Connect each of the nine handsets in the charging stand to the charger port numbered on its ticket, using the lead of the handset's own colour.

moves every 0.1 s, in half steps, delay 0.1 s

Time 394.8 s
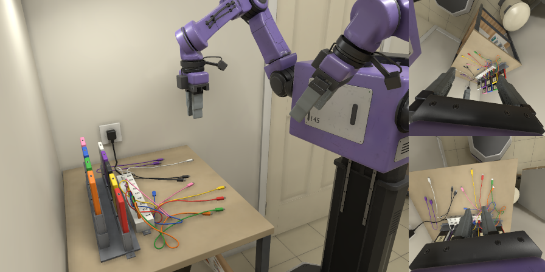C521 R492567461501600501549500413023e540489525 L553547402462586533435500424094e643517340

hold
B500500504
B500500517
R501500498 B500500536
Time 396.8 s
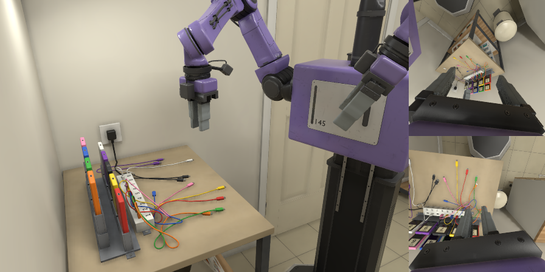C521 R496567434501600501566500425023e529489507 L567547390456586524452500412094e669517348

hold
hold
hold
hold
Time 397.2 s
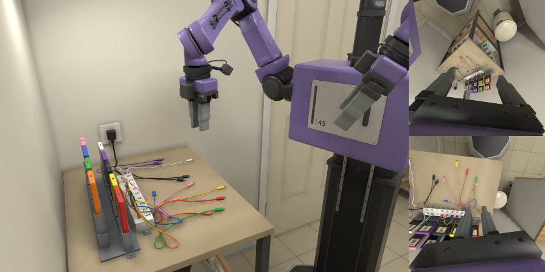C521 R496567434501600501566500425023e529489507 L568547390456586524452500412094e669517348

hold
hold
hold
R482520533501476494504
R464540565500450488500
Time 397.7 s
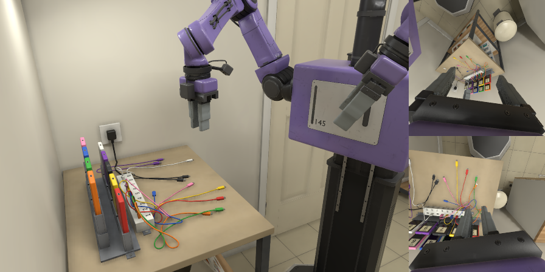C521 R495567435501600501568500426023e529489508 L568547390456586524452500412094e669517348

R449558592499430484500
R441564601499424482500e431576587
R442566605497422481500
R443564604495422481500
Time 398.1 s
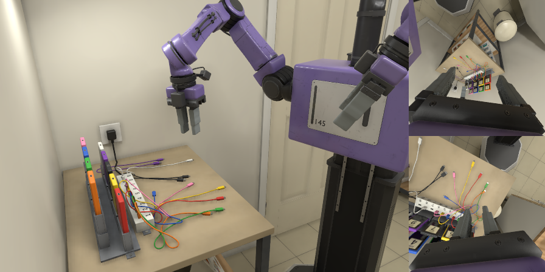C521 R486577450511599503591491459027e518500521 L567547390456586524452500412094e669517348

R445564602493422481500
R443564604493422481500
R442566605491422480500e466596565
R442564605489422480500e473598560
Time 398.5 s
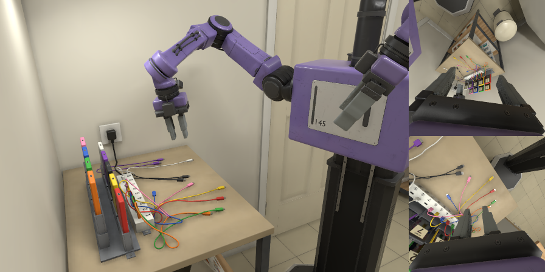C521 R477587467520598505598480502027e511515533 L568547390456586524452500412094e669517348

R442564605487424479500
R443564604485424479500
R443564604483424479500
R443564604482424478500
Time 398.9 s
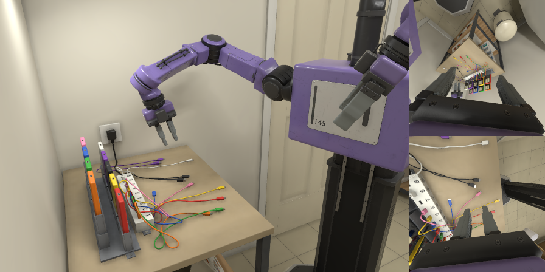C521 R468598483530595507585470544027e508530540 L568547390456586524452500412094e669517348

R442564605480426478500
R440562605478426476500
R442562605476428475500
R440562605474428477500
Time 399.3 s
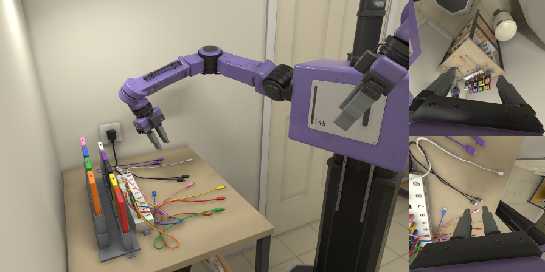C521 R458608500539591510554468578027e505538540 L568547390456586524452500412094e669517348

R441562603472428477500
R441560601470428476500
R449562592468430476500
R455564579466432476500
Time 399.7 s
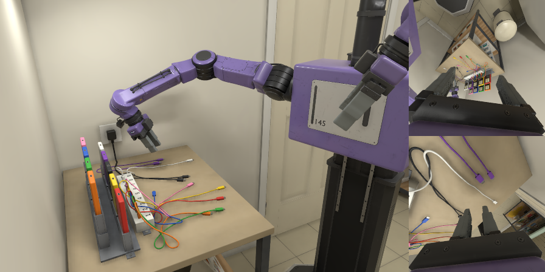C521 R449618517548587512515478596027e499542531 L568547390456586524452500412094e669517348

R471568558464432475500
R485568536463436477500
R495552517472454485500
R499530506483474491500
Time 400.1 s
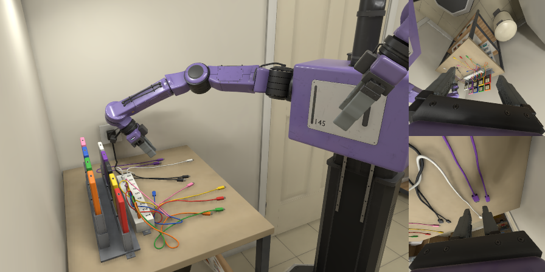C521 R446629525555582514479497598027e494553520 L567547390456586524452500412094e669517348

hold
R500502498498496500500
hold
hold
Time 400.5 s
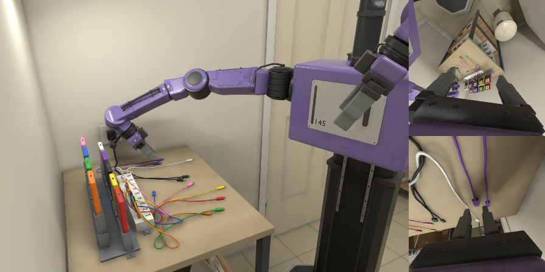C521 R446630525556582514474501597027e494555519 L568547390456586524452500412094e669517348

hold
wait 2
R502524502499500504500
R505544505499500508500
R505548505
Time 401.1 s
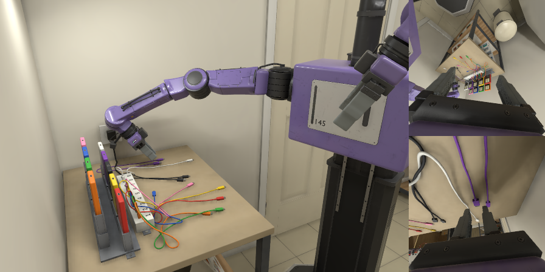C521 R446632525555582514474501597027e494555519 L568547390456586524452500412094e669517348

R505536505
R502520502
R500508500500500502473
R500502498
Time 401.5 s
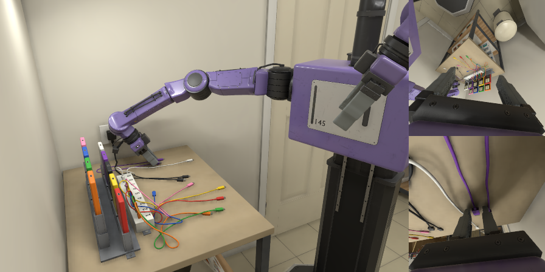C521 R447637526553584514474500597027e494557520 L568547390456586524452500412094e669517348

hold
hold
R500498500
R498482500
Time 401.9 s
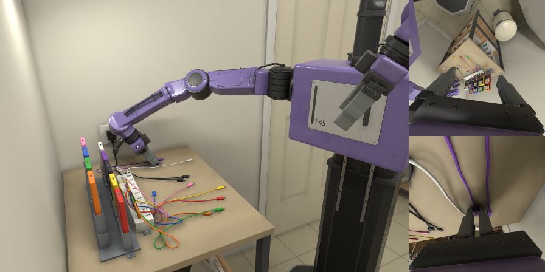C521 R447637526553584514474500597015e494556520 L568547390456586524452500412094e669517348

R496462499499500506500
R492442499492500521500e533454587
R489434494483498538500e564458631
R483436481474496552500e585486647
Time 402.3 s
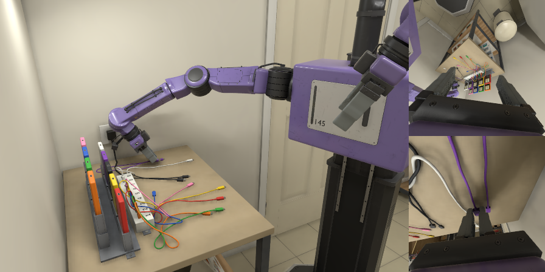C521 R446631526548587512474500597015e498550531 L567547390456586524452500412094e669517348

R478442464471496560500
R472452440473494562500
R467458423475496562500
R465462412475496562500
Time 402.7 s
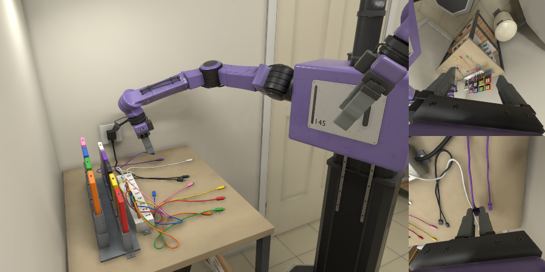C521 R442622520517599499471506595015e512555551 L568547390456586524452500412094e669517348

R463466410475496562500
R464470408476494565500
R464476408476494565500
R464480406478494565500
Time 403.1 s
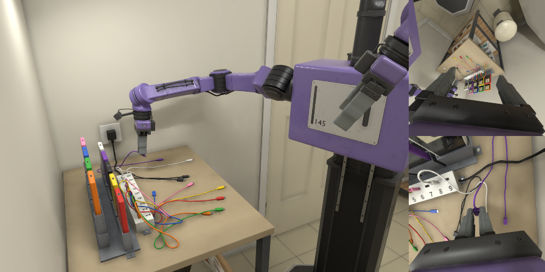C521 R436617505482597486466508594015e519563556 L568547390456586524452500412094e669517348

R464486408478496565500
R462494418480496566500
R461504432480496566500
R462516451480496566500
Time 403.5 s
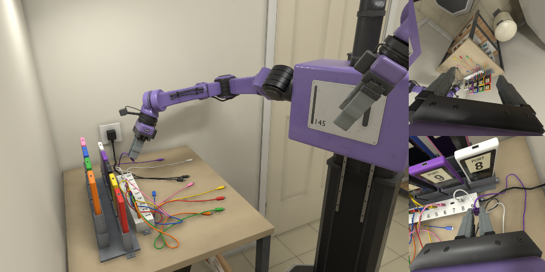C521 R430615491450582474462505592015e524569558 L568547390456586524452500412094e669517348

R466528465482496564500e536556504
R476538477487496549500e529554499
R484542485490496531500
R491534492495498515500
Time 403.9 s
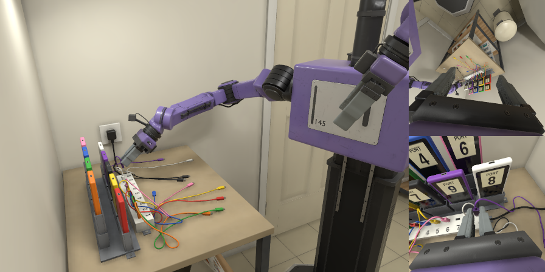C521 R425619485427559467459501591015e528576558 L568547390456586524452500412094e669517348

hold
R500512502
hold
hold
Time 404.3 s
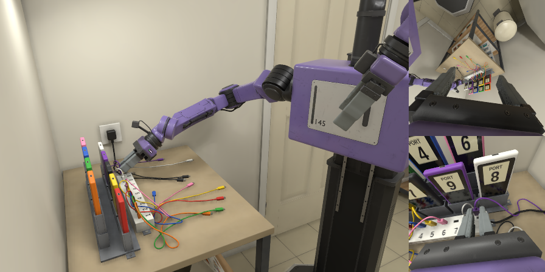C521 R424622485424556465458500591015e528578558 L567547390456586524452500412094e669517348

hold
hold
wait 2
R500504502499500504500
R500508502499500508500
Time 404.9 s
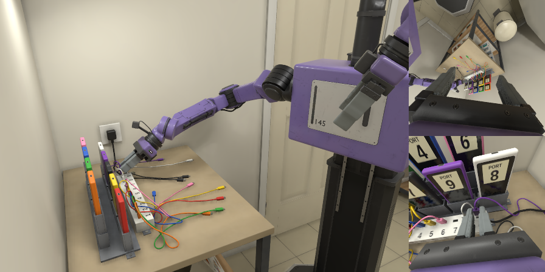C521 R424622485425556465458500591015e528578558 L568547390456586524452500412094e669517348

R500512502
R500512500
R500512500
R500514500
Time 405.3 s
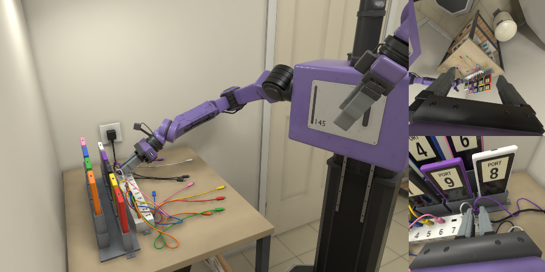C521 R424624485423553465458499591015e530581558 L568547390456586524452500412094e669517348

R502516500
R502520500
R500522500
R500526500
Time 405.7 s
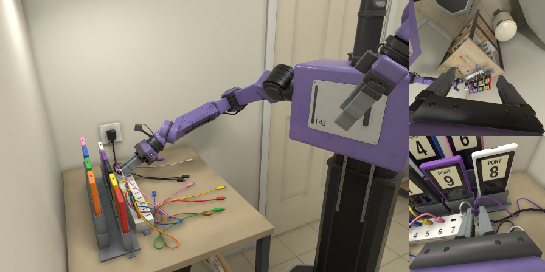C521 R424624485422551465459499591015e530582557 L568547390456586524452500412094e669517348

R500528498
R501532496499498494500
R496504499500500498500
R494494497500498498500
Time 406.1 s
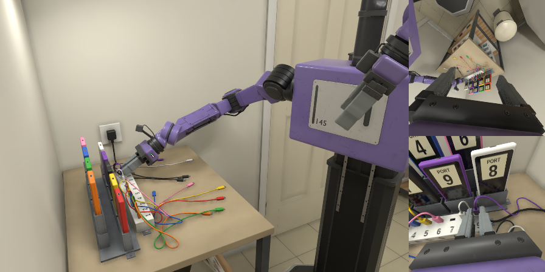C521 R424627485422551465459499591015e530582557 L568547390456586524452500412094e669517348

R496488497
hold
hold
R502498502
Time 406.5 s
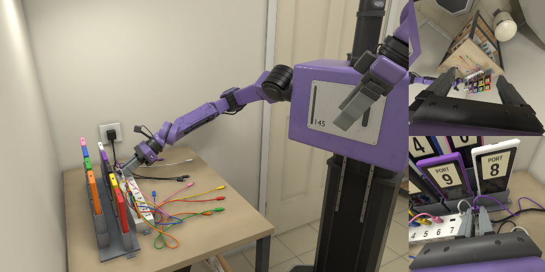C521 R424625485422552464458499591015e530581557 L568547390456586524452500412094e669517348

hold
R500502500500500498500
R502504498
hold
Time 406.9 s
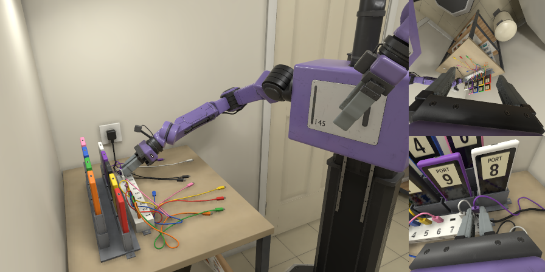C521 R424625485423552465458499591015e530581558 L567547390456586524452500412094e669517348

R500502498
hold
hold
hold
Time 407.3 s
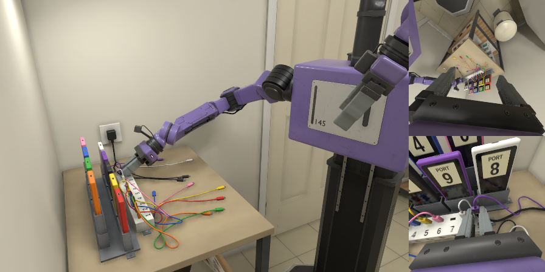C521 R424626485423553465458499591015e529581557 L567547390456586524452500412094e669517348

R502484500506502491500
R506470503509504483500
R515464505511506482500
R523472506511504484500
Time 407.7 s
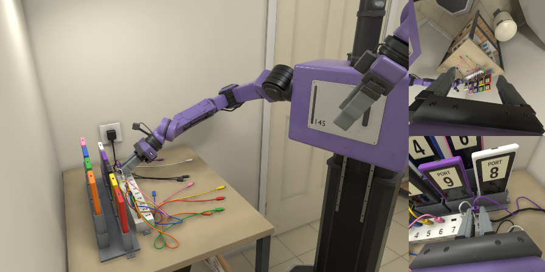C521 R425622486426559468460499592015e527576558 L567547390456586524452500412094e669517348

R527488509
R526504511
R521522508e520518504
R511528504e512518500
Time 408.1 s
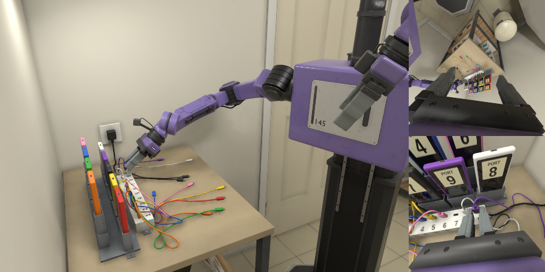C521 R429622487428563471460497592015e529575560 L568547390456586524452500412094e669517348

R506524501
R502516500
hold
hold
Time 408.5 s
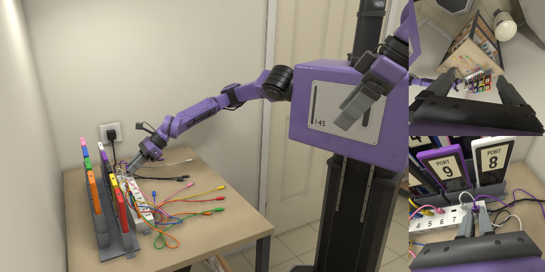C521 R429625487428563471460497592015e530577559 L567547390456586524452500412094e669517348

hold
R500506502500502500500
R497510504
R490508508
R484504511
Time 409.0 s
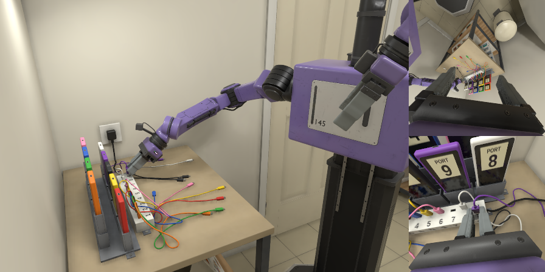C521 R429626487428563471461497592015e530577559 L568547390456586524452500412094e669517348

R479502515
R479500513
R485500503
R491500494502500500500
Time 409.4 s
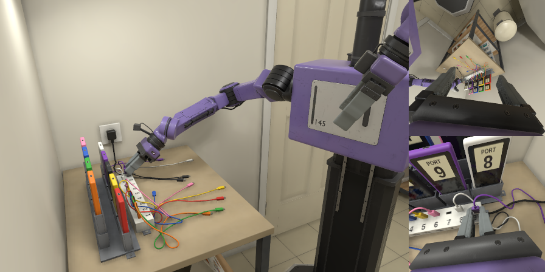C521 R426626489428563471461498592015e528575559 L568547390456586524452500412094e669517348

R497500483
R500502480
R499502482
R497502485
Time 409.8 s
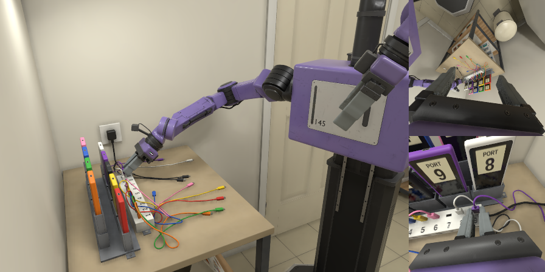C521 R425626487427563472461497592015e526574558 L568547390456586524452500412094e669517348

R494504491
R491504494
hold
hold
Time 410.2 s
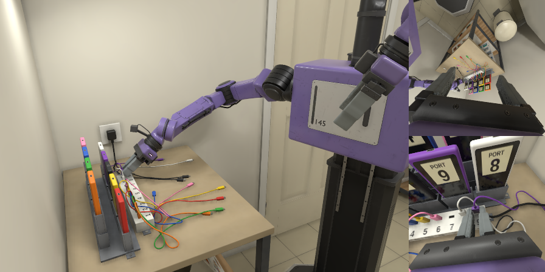C521 R425626486427563472461497592015e524573557 L568547390456586524452500412094e669517348

hold
R498504500
hold
hold
R500502498
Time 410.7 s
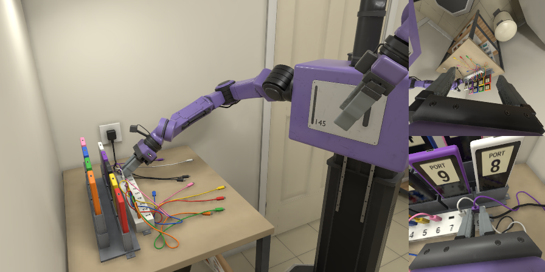C521 R424627485427563472461497592015e524573557 L568547390456586524452500412094e669517348

R503502496
Re504508499
R503504496498498500500
R501506496
R500508498
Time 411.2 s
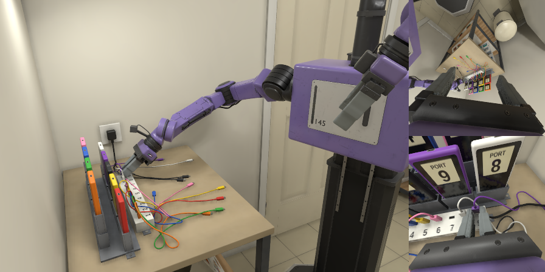C521 R425627485427562471461497592015e524574557 L568547390456586524452500412094e669517348

hold
hold
hold
R502504502500500498500
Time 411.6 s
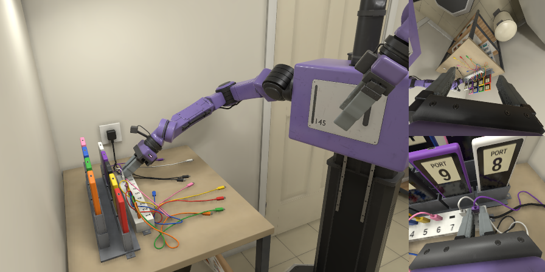C521 R425627485427562471461497592015e524575557 L568547390456586524452500412094e669517348

hold
R502506502
R502508502
R502510502
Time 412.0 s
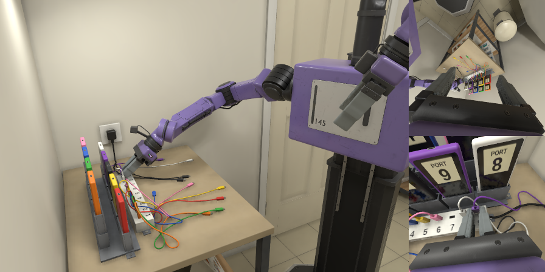C521 R425627485427562471460497592015e525575557 L568547390456586524452500412094e669517348

R502512502
hold
R502512502
hold
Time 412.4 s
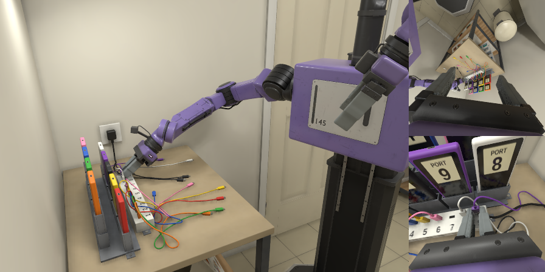C521 R425627485427561470460497592015e525575557 L568547390456586524452500412094e669517348

hold
R502510502503502494500
R502508502
hold
R502510502
hold
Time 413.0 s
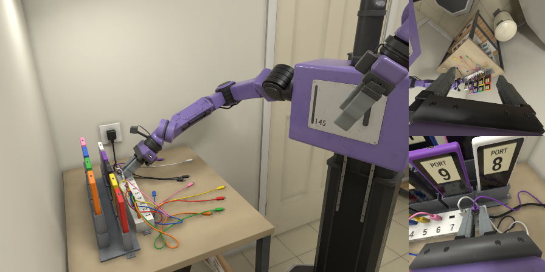C521 R425627485427562471461497592015e524574557 L568547390456586524452500412094e669517348

hold
hold
R500512502
R500516502
R498518502
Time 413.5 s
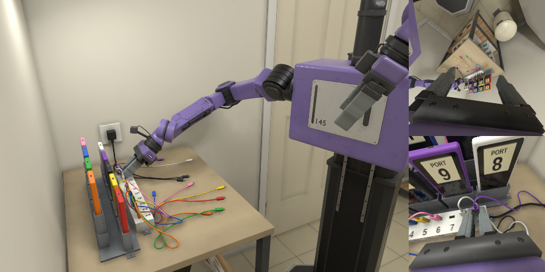C521 R425627485427562471461497592015e524574557 L568547390456586524452500412094e669517348

R498520502
R498520502501500494500
hold
hold
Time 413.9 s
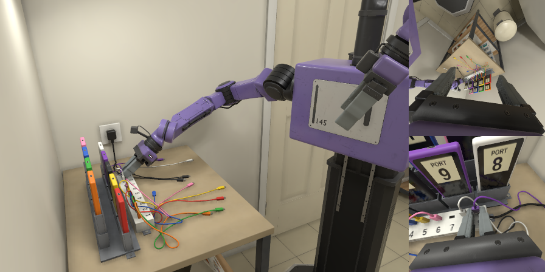C521 R425627485427562471461497592015e524574556 L568547390455586524452500412094e669517348

hold
hold
hold
R498510502503500496510
R498500502501500496505
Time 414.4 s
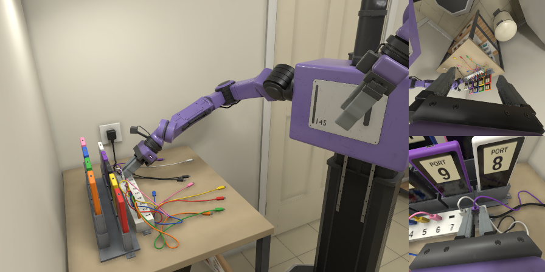C521 R425628485427563471461497592015e523574556 L568547390455586524452500412094e669517348

R498490500501500496500
R498484500
hold
R502490500
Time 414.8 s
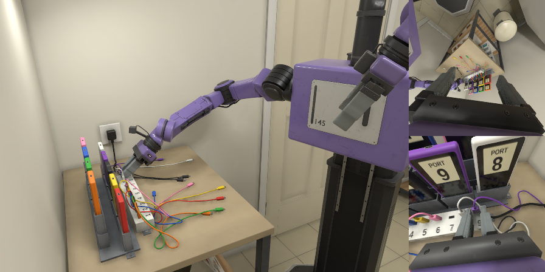C521 R424627485429564471461497592020e523572557 L567547390456586524452500412094e669517348

R502496502
hold
hold
R500498500500500500480
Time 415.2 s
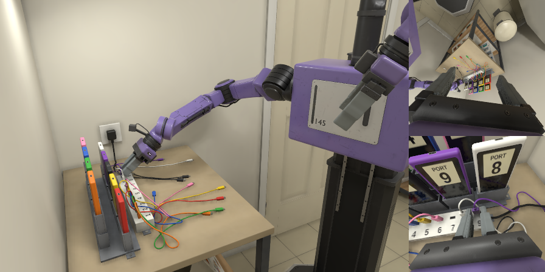C521 R424626485429564472461497592020e523572557 L567547390456586524452500412094e669517348

R500498498
hold
hold
hold
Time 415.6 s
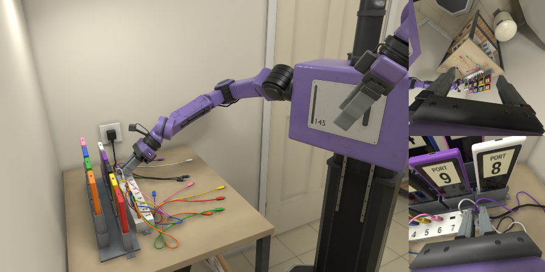C521 R424626485429564472461497592015e523572557 L567547390456586524452500412094e669517348

hold
R500502498502500498500
R498502498505498495500
R498506498505498493500
R498512498
R500516500
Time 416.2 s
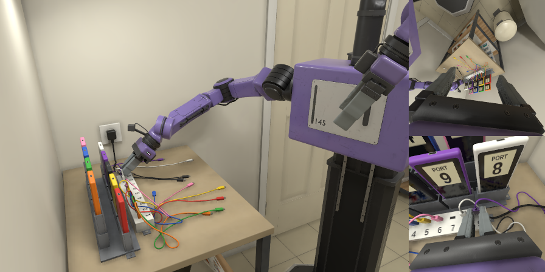C521 R424626485430566473460496592015e521570556 L568547390456586524452500412094e669517348

R500520500
R500522502e496502497
R498526502e494500497
R498528502e494498497
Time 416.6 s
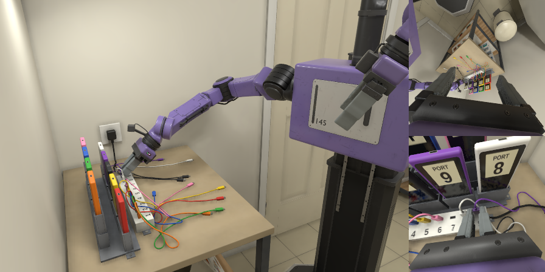C521 R424626485430566473460495591015e521570556 L568547390455586524452500412094e669517348

R498530502e491496494
R500526502e492492497
R500530502e491494494
R500534502e491496494
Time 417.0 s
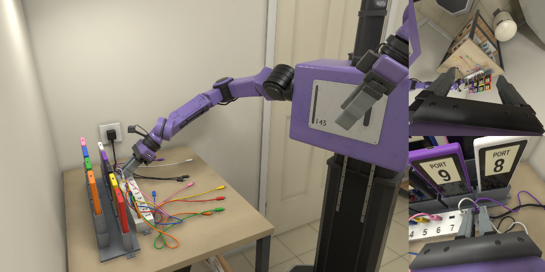C521 R424627485429565472460495592015e521570556 L568547390455586524452500412094e669517348

R496506499500500498500
R498504502501500494500
R498504500
hold
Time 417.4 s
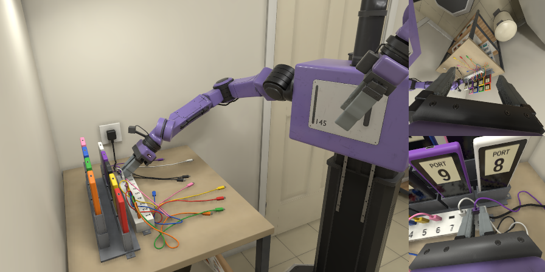C521 R424627485430566472460496592015e521570556 L568547390456586524452500412094e669517348

R498504500502500500500
hold
R500506500502500498500
R500508500
